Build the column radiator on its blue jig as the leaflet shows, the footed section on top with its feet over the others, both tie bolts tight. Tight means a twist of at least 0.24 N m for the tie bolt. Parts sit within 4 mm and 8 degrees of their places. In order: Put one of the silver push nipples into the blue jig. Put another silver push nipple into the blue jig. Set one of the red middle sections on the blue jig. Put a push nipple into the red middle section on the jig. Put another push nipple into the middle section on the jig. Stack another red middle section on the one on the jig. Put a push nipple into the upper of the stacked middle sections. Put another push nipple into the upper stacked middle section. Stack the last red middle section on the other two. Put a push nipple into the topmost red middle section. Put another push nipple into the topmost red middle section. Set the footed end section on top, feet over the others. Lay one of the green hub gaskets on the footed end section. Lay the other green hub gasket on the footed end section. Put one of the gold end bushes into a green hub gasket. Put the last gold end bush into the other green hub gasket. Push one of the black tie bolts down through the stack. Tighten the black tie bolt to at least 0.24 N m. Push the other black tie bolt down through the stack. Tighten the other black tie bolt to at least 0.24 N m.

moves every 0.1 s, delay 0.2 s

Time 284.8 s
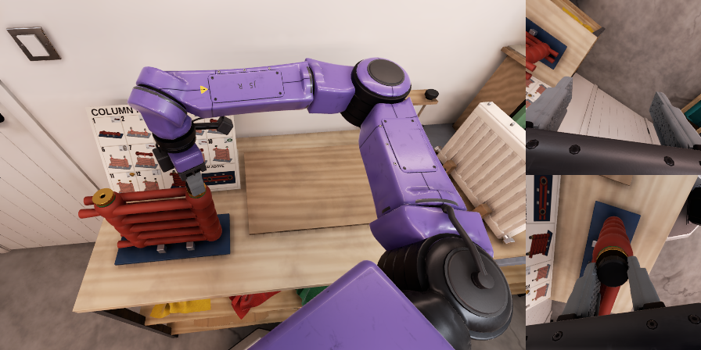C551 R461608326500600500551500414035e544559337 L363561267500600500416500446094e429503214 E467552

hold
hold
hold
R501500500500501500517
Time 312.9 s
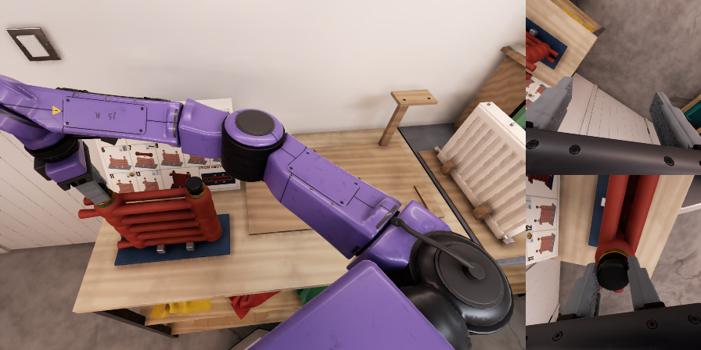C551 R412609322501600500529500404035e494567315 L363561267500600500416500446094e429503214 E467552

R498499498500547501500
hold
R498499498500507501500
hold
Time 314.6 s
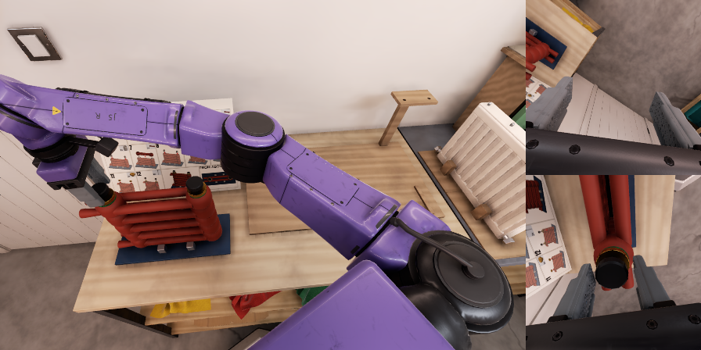C551 R412609322500600500538500407047e494567315 L363561267500600500416500446094e429503214 E467552

R500500500500430500500
R500500500500430500500
R500499500500430500500
R500499501500430500500
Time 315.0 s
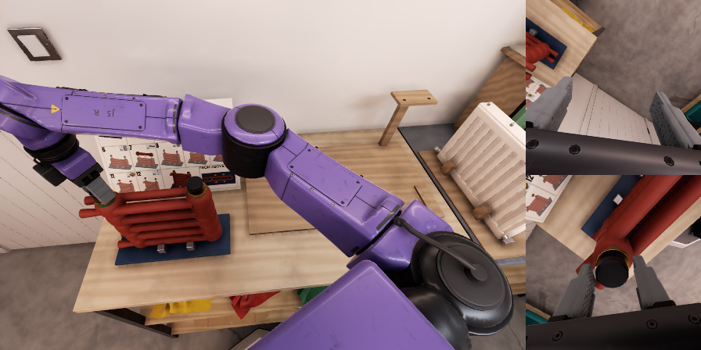C551 R412609321500600500594500466047e495564316 L364561267500600500416500446094e429503215 E467552

R501500500500430500500
R500500500500430500500
R500500500500430500500
R500499500500430500500
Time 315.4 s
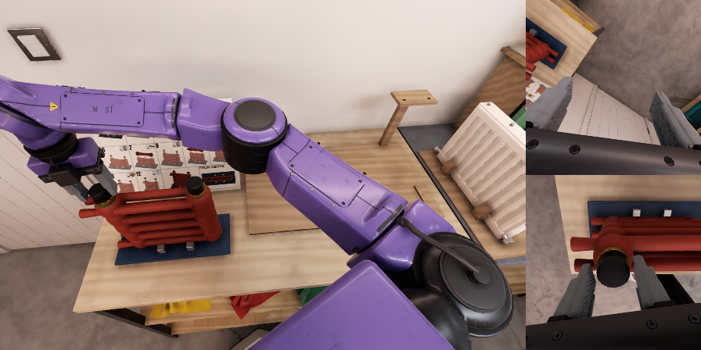C551 R412609322500600500588500547047e495562316 L363561267500600500416500446094e429503215 E467552

R500499500500429500500
R500499500500429500500
R500500500500430500500
R500500500500430500500
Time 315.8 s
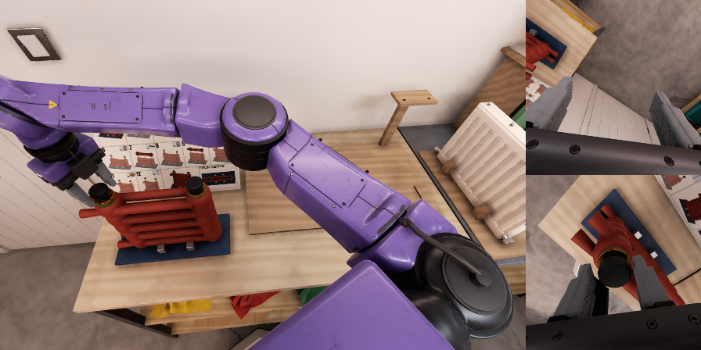C551 R412608322500600500523500597047e495559315 L363561267500600500416500446094e429503215 E467552

R501500500500430500500
R501500500500430500500
R501500500500430500500
R500500500500430500500
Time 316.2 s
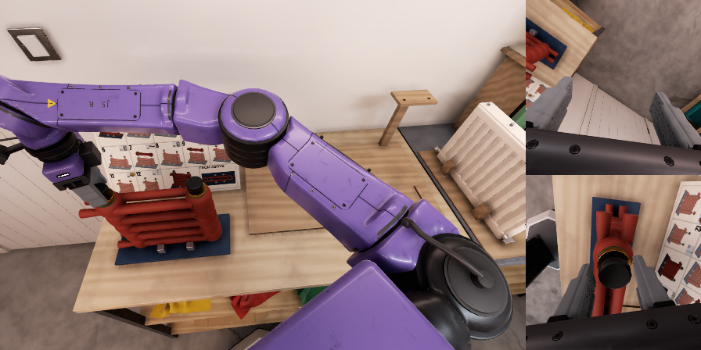C551 R412609322500600500443500582047e496558315 L363561267500600500416500446094e429503214 E467552

R500500500500430500500
R500499500500430500500
R500500500500430500500
R500500500500434499479
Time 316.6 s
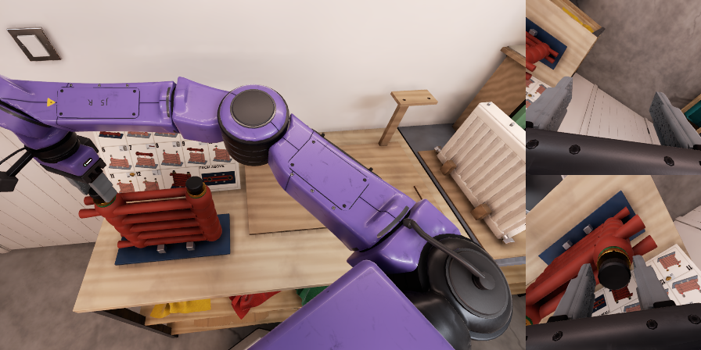C551 R412609322500600500401500513047e496556314 L363561267500600500416500446094e429503214 E467552

hold
R500499500500487500500
R500499500500523500500
R500499500500549500500e500505502
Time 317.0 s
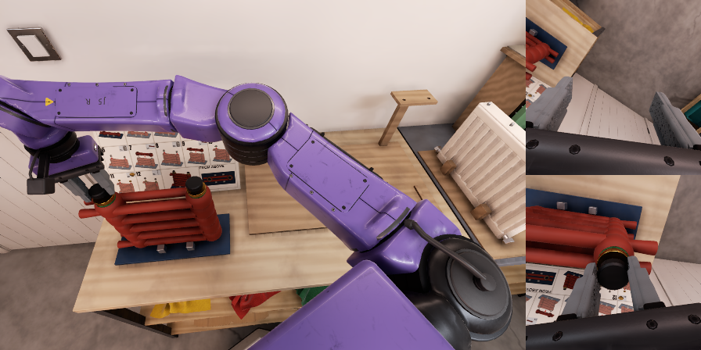C551 R412609322500600500410500457035e495556314 L363561267500600500416500446094e429503215 E467552

R500499500500565500500
R500499500500570500500
R500499500500570500500
R501499500500570500500
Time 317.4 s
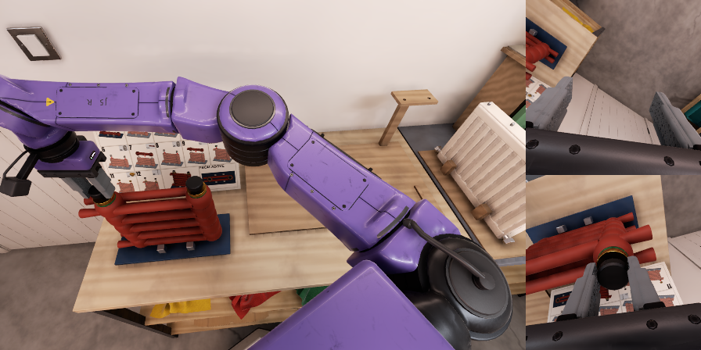C551 R412608321500600500402500521035e496557314 L364561267500600500416500446094e429503214 E467552

R501499500500570500500
R501499500500570500500
R502499499500570500500
R502499499500570500500
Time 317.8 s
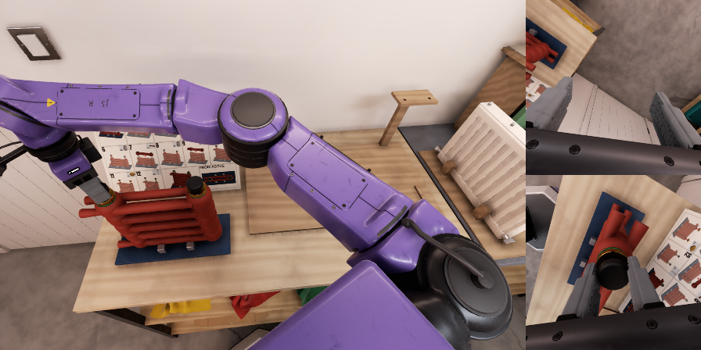C551 R412609322500600500450500587035e496558314 L364561267500600500416500446094e430503214 E467552

R502499499500571500500
R502499499500571500500
R502499498500571500500
R502499498500570500500
